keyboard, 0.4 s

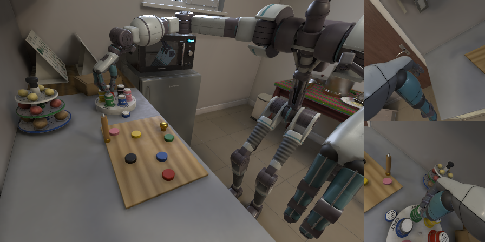R -326 367 831, 8 100 -1, -71 4 -70, 1, tips 21 47 154, 30 69 155, 6 68 155. L 246 232 185, 0 100 0, 79 0 62, 119, tips 22 14 152, 30 -130 154, 6 -130 154. Base. Camera 1311, 5 53 85, 100 -10 0

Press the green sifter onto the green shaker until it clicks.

R> f8 x1 thumb 0 4 -2 index -1 -3 -1 middle 0 -1 -1
